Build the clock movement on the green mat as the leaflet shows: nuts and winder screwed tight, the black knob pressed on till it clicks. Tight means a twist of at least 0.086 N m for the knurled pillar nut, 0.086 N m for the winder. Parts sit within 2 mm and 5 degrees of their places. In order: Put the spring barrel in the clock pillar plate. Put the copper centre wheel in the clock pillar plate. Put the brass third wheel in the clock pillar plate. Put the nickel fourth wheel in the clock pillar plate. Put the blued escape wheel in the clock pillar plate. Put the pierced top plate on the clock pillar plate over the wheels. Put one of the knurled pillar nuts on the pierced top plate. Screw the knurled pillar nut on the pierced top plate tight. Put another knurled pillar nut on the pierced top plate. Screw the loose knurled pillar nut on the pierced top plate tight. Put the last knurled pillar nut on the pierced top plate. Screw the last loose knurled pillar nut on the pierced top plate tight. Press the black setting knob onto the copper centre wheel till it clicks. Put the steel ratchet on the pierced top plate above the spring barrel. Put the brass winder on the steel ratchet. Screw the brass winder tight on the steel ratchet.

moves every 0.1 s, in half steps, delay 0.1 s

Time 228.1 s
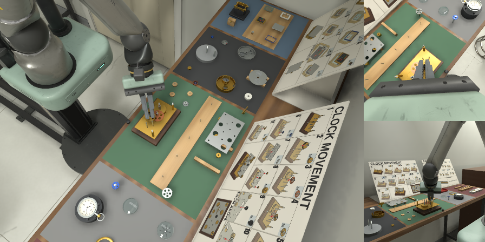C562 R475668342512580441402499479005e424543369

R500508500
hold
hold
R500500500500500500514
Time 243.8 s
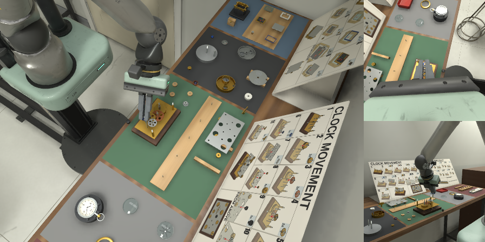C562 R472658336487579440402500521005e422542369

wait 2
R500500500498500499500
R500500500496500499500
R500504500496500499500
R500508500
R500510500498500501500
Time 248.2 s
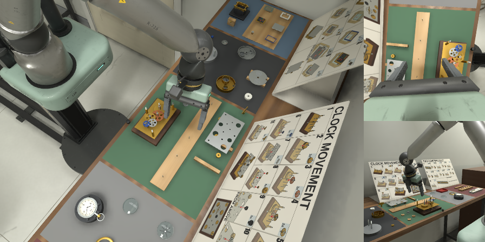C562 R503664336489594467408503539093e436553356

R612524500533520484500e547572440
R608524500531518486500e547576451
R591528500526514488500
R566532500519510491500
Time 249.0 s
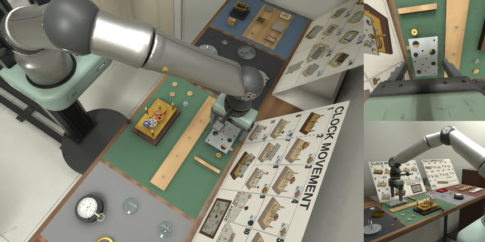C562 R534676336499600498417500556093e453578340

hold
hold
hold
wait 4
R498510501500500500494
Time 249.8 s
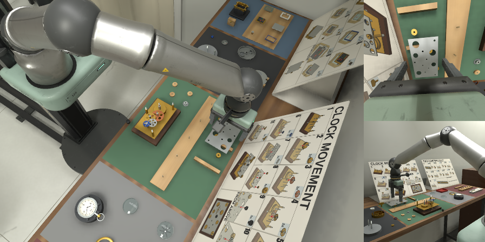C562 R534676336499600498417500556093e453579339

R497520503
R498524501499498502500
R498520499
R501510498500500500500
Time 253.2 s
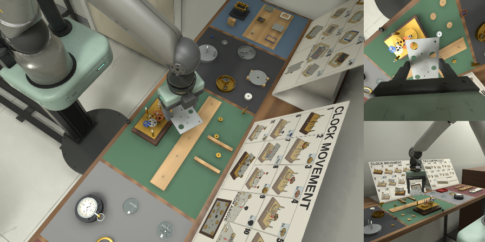C562 R496660343499600500591501542076e429547364

R439490512500600500500
R445492510500590500500
R452496508500578500500
R463506506500562500500
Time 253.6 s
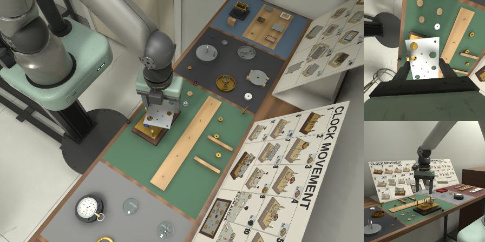C562 R482658346500600500593500464076e419540373

R474516505500542500500
R487524503499522502500
R498526501
R500518500
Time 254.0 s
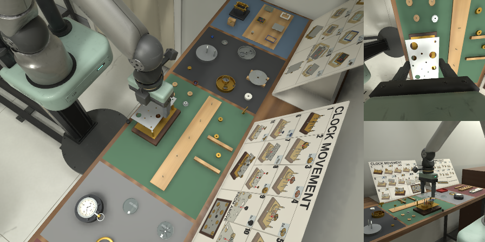C562 R479662346499600500584500446076e419540374

R500508500
hold
hold
hold
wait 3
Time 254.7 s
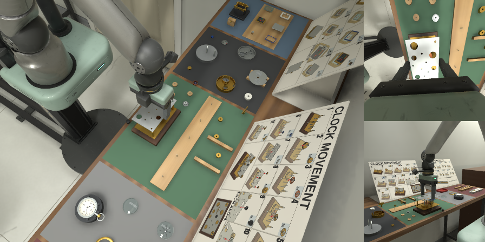C562 R479664347499600500584500446076e421541373

hold
R500500500501500498500
hold
R500504500
R500508500
R500510500
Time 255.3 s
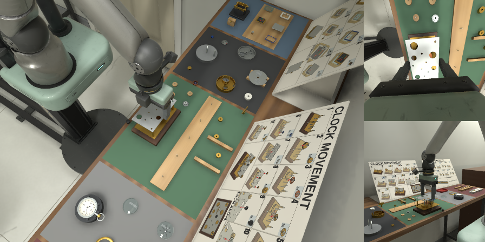C562 R479664347500600500584500446076e421541373

R500510500
R500510500
R500510500
R500510500e503502490
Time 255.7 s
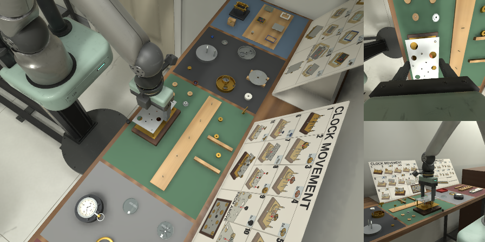C562 R479667346500600500584500446076e423542372

R500510500
R500506500
hold
hold
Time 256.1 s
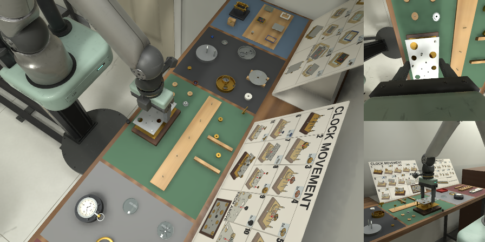C562 R479669346500600500584500446076e424542371

hold
R500502500500500500514
R500502500500500500504
hold
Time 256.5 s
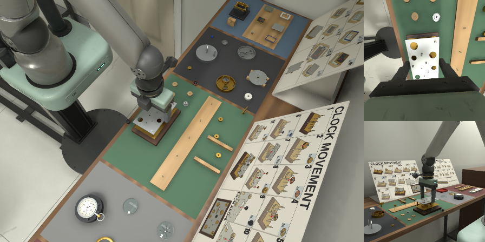C562 R479669347500600500584499446087e424542371

hold
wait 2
R500484500
R500464500500498500460
R505448495500494500460
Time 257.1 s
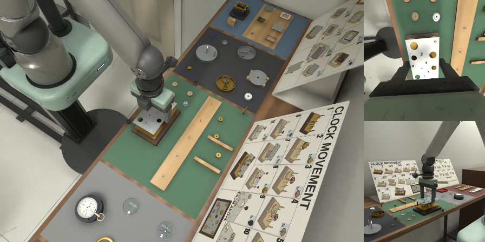C562 R479668347500600500584500446080e423542371

R515448490500484500465
R532472480500460500500
R550504470500436500500
R560522463500422500500
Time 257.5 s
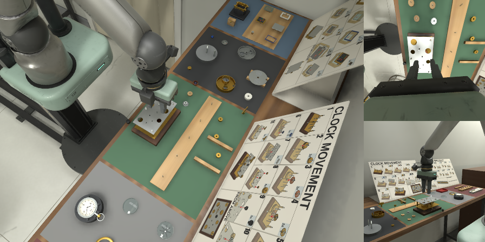C562 R484658343501600500594499467030e422542370

R562524461500420500500
R564524462500420500500
R565526460500418500500
R565526460501418498500
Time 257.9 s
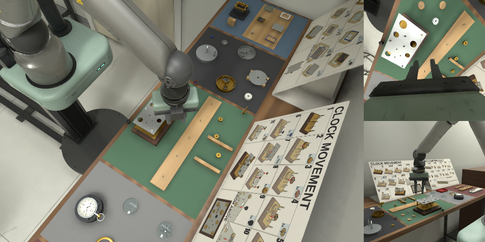C562 R497663336500600500598500520030e431548362

R564524462501420498500e535548441
R564524462499420498500e534552443
R562524461498420499500e535556447
R562524463500422500500
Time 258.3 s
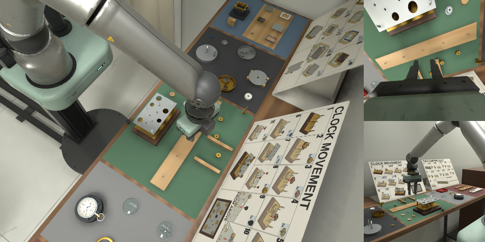C562 R513669326500600500562500579030e441562346

R560524464501426498500
R548520468499438498500
R537516477499452498500
R524518488500472500500
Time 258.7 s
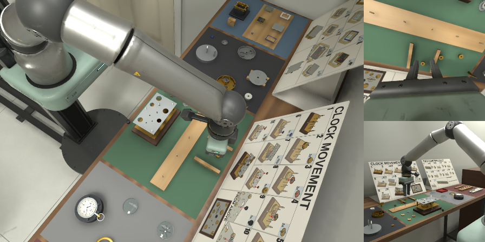C562 R523674319500600500519499598030e446572339

R510522494500488500500
R502516499
R500506500
hold
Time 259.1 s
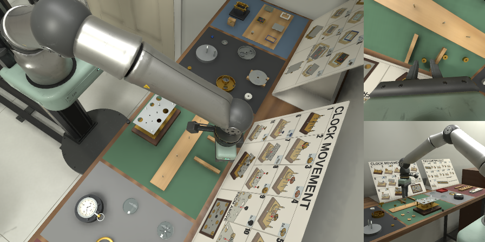C562 R527677318500600501505499600030e449577337

hold
hold
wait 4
R501512498500500500494
R501522496
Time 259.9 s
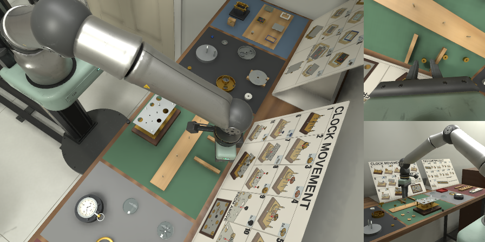C562 R527678318500600501505499600030e449577337

R501524498
R500520500
hold
R500504500
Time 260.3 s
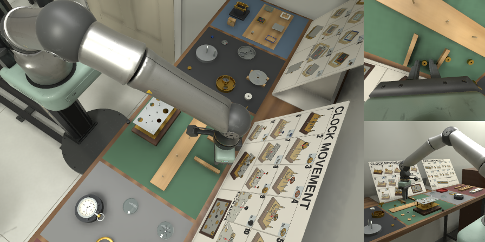C562 R527683317500600501505499600024e451579336

R500500500498500499476
hold
hold
hold
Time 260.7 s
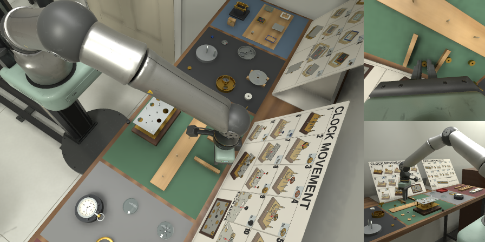C562 R527683317500600500505500600013e451579337

hold
hold
R500484500
R498470501500496500500
R484466504500482500500
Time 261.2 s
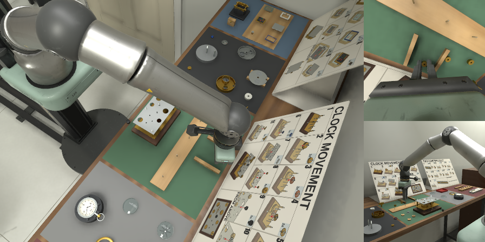C562 R527681317500600500505500600013e450578337

R469472508500464500500
R453474512500448500500
R441474517502436501500
R437474518501430502500
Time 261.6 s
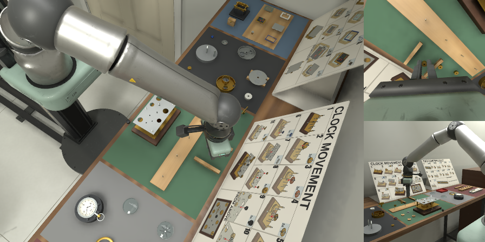C562 R517674320501600500467500594013e440569336

R437474518499428502500e441466490
R437474518500428500500
R435474517500428500500
R437474518502428501500
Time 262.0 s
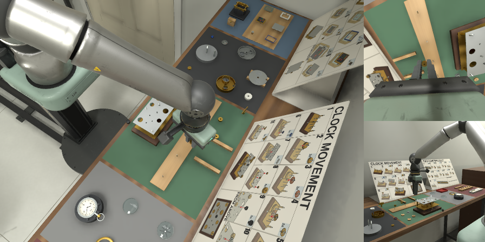C562 R503668324501600500422501563013e426561335

R437474518502428501500
R435474517500428500500
R435474517500428500500
R438476516499430502500e437480501
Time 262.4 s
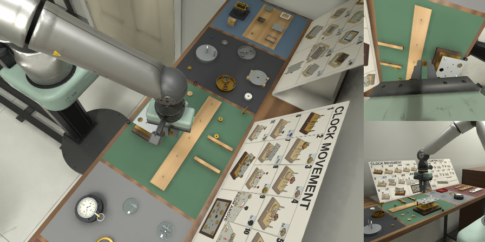C562 R490663327501600500402501519013e416556336

R442480515499434502500e442484501
R455492513502448501500e456490500
R469508508502464501500
R484520504502480501500
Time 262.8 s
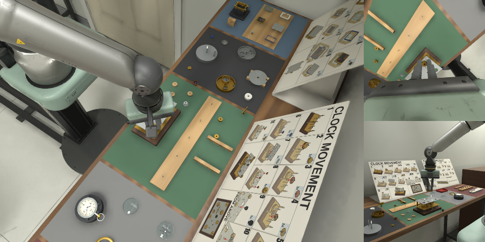C562 R479660330500600500403500474013e404552336

R495524503
R500518500
R500508500
R500502500
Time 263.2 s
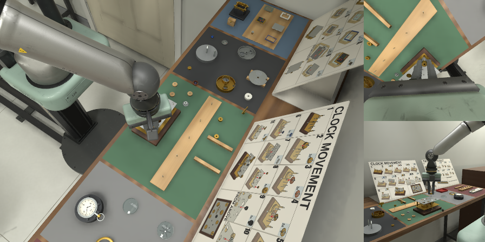C562 R478664331500600501405500469013e403553334

hold
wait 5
R500502500498500499500
hold
R500502500498492501500
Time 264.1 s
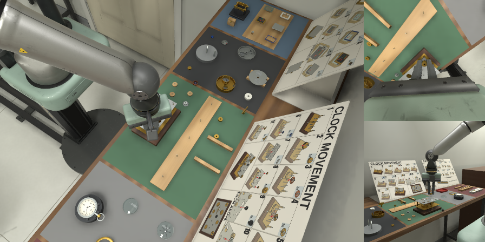C562 R478664331500600500405500469013e404553334

R500506500498476501500
R500508500498466499500
R500506500500464500500
R500504500500472500500
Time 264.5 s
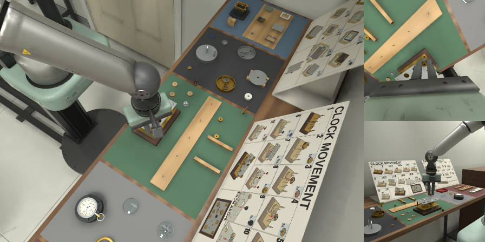C562 R478665331500600499411499455013e404554333

R500504500
R500506500
R500506500
R500504500
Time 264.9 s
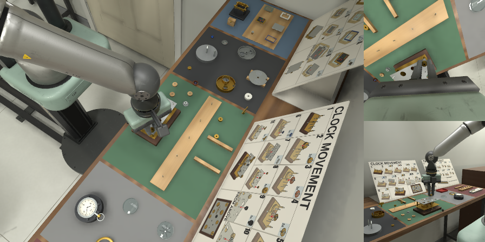C562 R478666331500600499417499444013e403556331

R500502500
hold
hold
R500502500500514500500
R500502500500534500500
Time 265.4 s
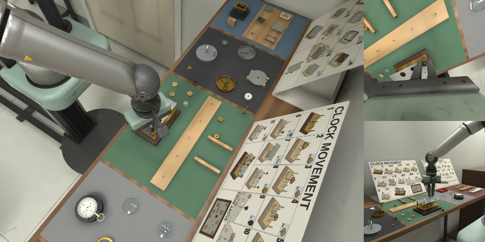C562 R478667331500600499416499445013e404555332

R500502500500568500500
R500502500501598498500
R500502500501612498500
R500502500500614500500e521482537
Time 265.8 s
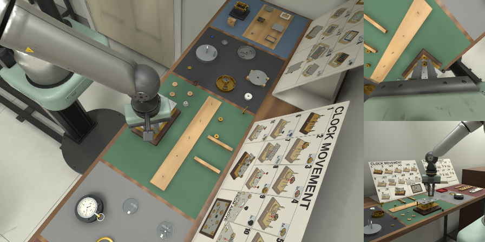C562 R477667331500600499401500490013e407552337

R500502500500614500500
R500502500500614500500
R500502500500614500500
R502502501499614498500
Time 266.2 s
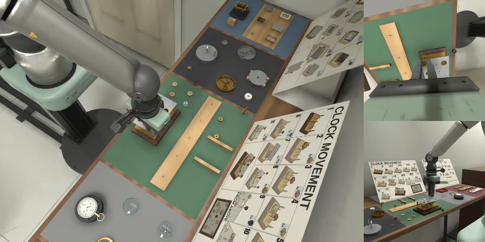C562 R477667331500600499429500570013e411548345

R502502501499614498500
R502502499500612500500
R502502499500614500500e515494521
R501502498501614498500
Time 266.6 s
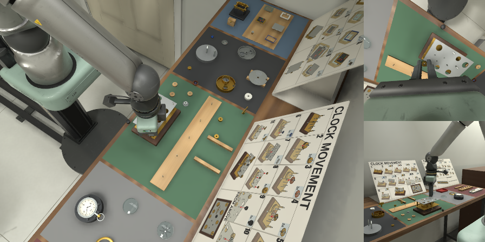C562 R477667331500600499519501598013e416545354

R501502498499614498500
R501502498498614499500
R501502498500614500500
R501502498501612498500
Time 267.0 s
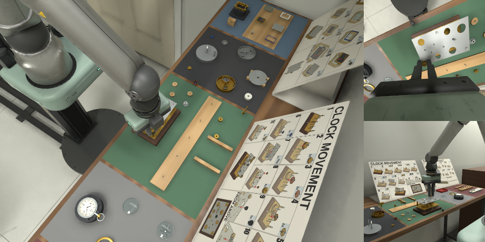C562 R477667331500600499582501557013e419545358

R501502498498612499500
R501502498498614499500
R501502498499614498500e510498515
R501502498501614498500
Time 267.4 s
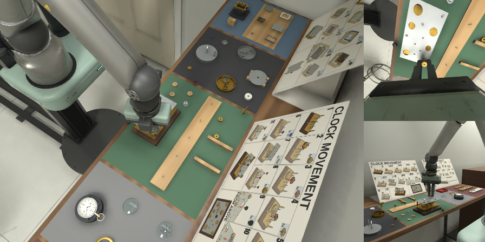C562 R478667331500600499597500474013e422544363

R501502498501614498500
R501502498498614499500
R501502498498614499500
R501502498500608500500
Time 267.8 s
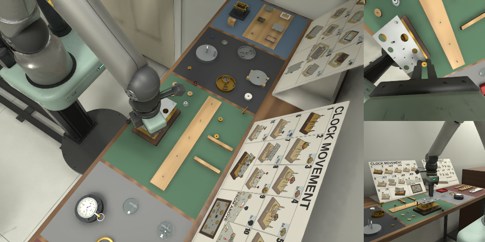C562 R478667331500600499542499409013e425544367

R501500498500580500500
R500500500498546499514
R500500500498520499509
R500500500500506500500
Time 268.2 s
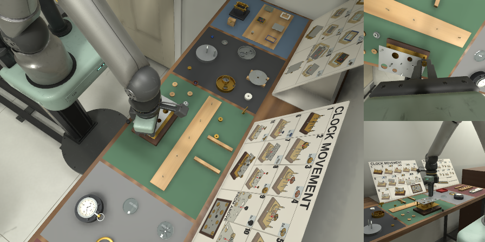C562 R478667331500600499482499402019e427544370

hold
hold
hold
R500502500500484500500
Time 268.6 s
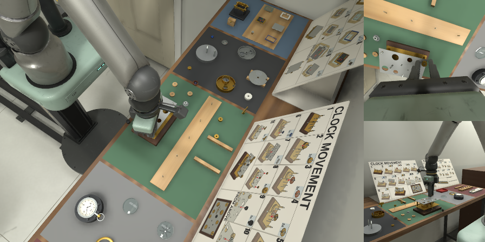C562 R478667331500600499479499402022e427544370

R500502500500464500500
R498500499500432500500
R500500500500402500500e483500479
R500500500499390502500
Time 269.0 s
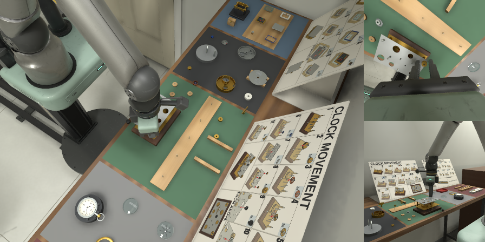C562 R478667331500600499528499404022e425544367

R500500500499388502500
R500498500500386500500
R500500500502386501500
R500500500499388502500
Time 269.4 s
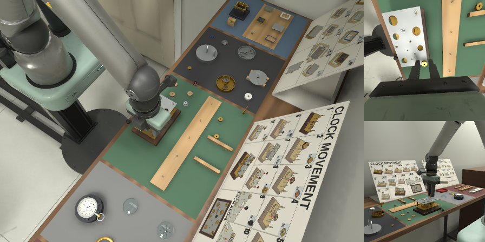C562 R477667331500600499587499450022e423544365

R500500500499388502500
R500500500502386501500e483502472
R500500500502386501500
R498500499500386500500
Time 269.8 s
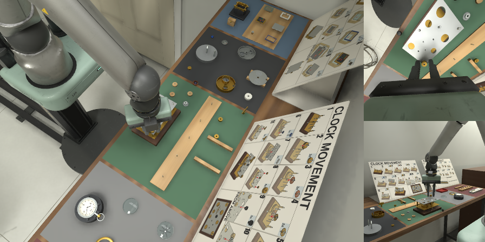C562 R478667331500600499590500544022e419544358

R499500502499386502500
R500500500499388502500
R501500498500388500500e483506471
R500500500500386500500
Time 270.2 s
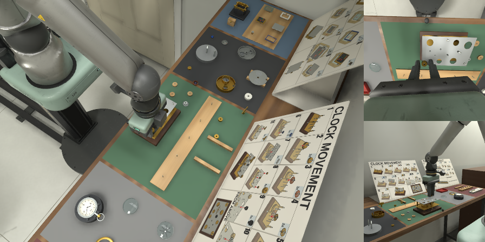C562 R478667331500600499534501594022e417545355

R500500500500386500500
R499500502499388502500
R498502499499388502500
R501500498500386500500e477514463
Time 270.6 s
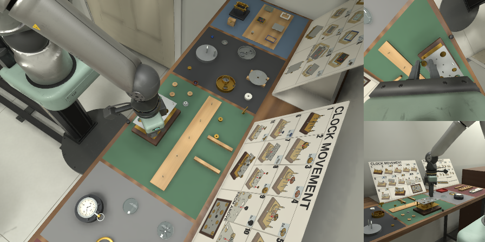C562 R477667331500600499450501587022e413547349

R500500500500386500500
R500500500499388502500
R502500501499388502500
R500500500500386500500
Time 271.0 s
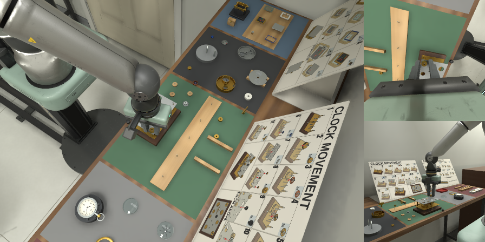C562 R478667331500600499402500517022e409550341

R498500499500392500500e473526455
R498500499500422500500
R500502500500454500478
R502502501500478500500
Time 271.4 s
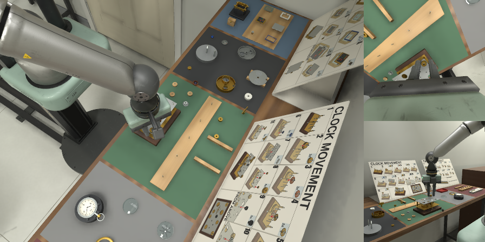C562 R477667331500600499413500450018e404555332

R498500499
hold
hold
hold
R498500499500516500500
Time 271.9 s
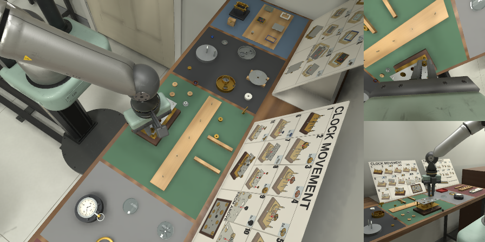C562 R477667331500600499416500445013e403556331

R498500499500536500500
R498500499500568500500
R498500499500600500500
R498502499500614500500
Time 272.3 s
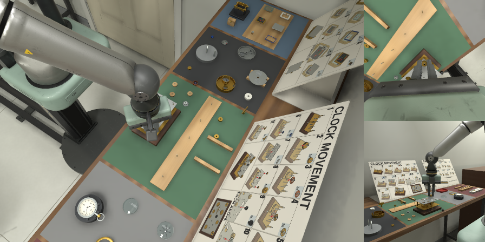C562 R477667331500600499400500491013e406552337

R498502499500614500500
R498502499500614500500
R498502499500616500500
R498502499500614500500e517488529
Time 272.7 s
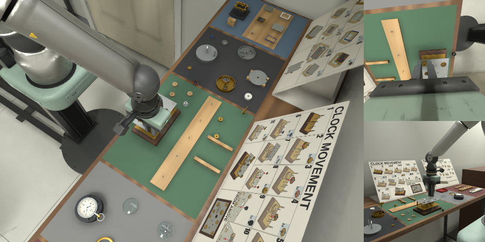C562 R477667331500600499422501563013e410549344

R498502499500614500500
R498502499500614500500
R500502500500614500500
R498500499500614500500
